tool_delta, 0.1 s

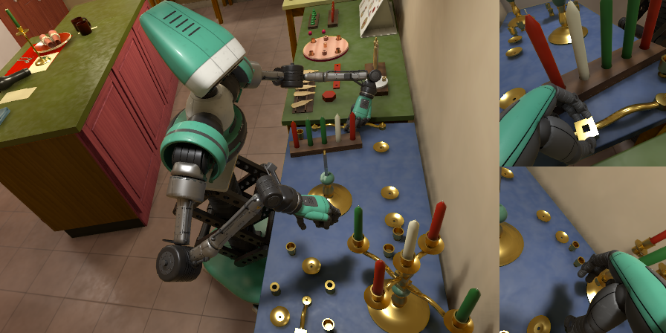R 10 815 560, 0 100 0, 99 0 15, 60, tips 15 9 124, 24 84 125, 6 84 125, -10 40 66, -21 40 59. L 208 1003 1159, -44 89 10, 22 0 98, 26, tips 15 -26 124, 24 -67 126, 6 -68 125, -10 -40 65, -21 -39 58. Base. Camera 1022, -15 70 70, 98 22 0

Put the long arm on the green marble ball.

R500500500500500500499t500500500i500500500m500500500l499500500 L501500498500500500485t502477493i498512496m500509497r500500497l501500498 B500500500
